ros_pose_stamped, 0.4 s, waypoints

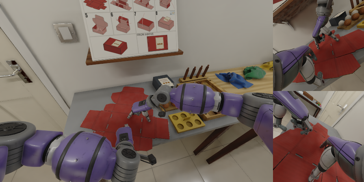R 484 -120 21, 1 1 -100, 43 90 1, 72, tips 15 -12 123, 15 106 124, 6 44 74, -10 40 66. L 381 -37 23, 19 -2 -98, -98 6 -19, 29, tips 16 -17 107, 16 -77 107, 6 -44 74, -10 -40 66. Base. Head -15 42. Camera 164 -22 530, 72 -19 -67, -26 -97 0
right_pose: {position: {x: 0.4841, y: -0.1200, z: 0.0211}, orientation: {x: 0.219, y: 0.976, z: 0.005, w: 0.004}}
right_gripper: {position: 0.0719}
right_thumb: {thumb_x: 0.0151, thumb_y: -0.0123, thumb_z: 0.1230}
right_index: {index_x: 0.0155, index_y: 0.1055, index_z: 0.1238}
right_middle: {middle_x: 0.0062, middle_y: 0.0437, middle_z: 0.0743}
right_ring: {ring_x: -0.0097, ring_y: 0.0400, ring_z: 0.0661}
left_pose: {position: {x: 0.3813, y: -0.0371, z: 0.0229}, orientation: {x: -0.681, y: 0.726, z: -0.072, w: 0.065}}
left_gripper: {position: 0.0285}
left_thumb: {thumb_x: 0.0163, thumb_y: -0.0166, thumb_z: 0.1072}
left_index: {index_x: 0.0161, index_y: -0.0767, index_z: 0.1075}
left_middle: {middle_x: 0.0061, middle_y: -0.0435, middle_z: 0.0740}
left_ring: {ring_x: -0.0097, ring_y: -0.0399, ring_z: 0.0659}
base: {forward: 0.0000, left: 0.0000, turn_left: 0.000}
head: {pan: -0.262, tilt: 0.732}

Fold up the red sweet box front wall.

right_pose: {position: {x: 0.4841, y: -0.1199, z: 0.0050}, orientation: {x: 0.219, y: 0.976, z: 0.006, w: 0.005}}
right_gripper: {position: 0.0718}
right_thumb: {thumb_x: 0.0149, thumb_y: -0.0120, thumb_z: 0.1231}
right_index: {index_x: 0.0154, index_y: 0.1057, index_z: 0.1239}
right_middle: {middle_x: 0.0063, middle_y: 0.0439, middle_z: 0.0743}
right_ring: {ring_x: -0.0096, ring_y: 0.0399, ring_z: 0.0664}
left_pose: {position: {x: 0.3814, y: -0.0371, z: 0.0229}, orientation: {x: -0.681, y: 0.726, z: -0.072, w: 0.065}}
left_gripper: {position: 0.0298}
left_thumb: {thumb_x: 0.0163, thumb_y: -0.0156, thumb_z: 0.1070}
left_index: {index_x: 0.0160, index_y: -0.0774, index_z: 0.1075}
left_middle: {middle_x: 0.0061, middle_y: -0.0435, middle_z: 0.0742}
left_ring: {ring_x: -0.0097, ring_y: -0.0399, ring_z: 0.0654}
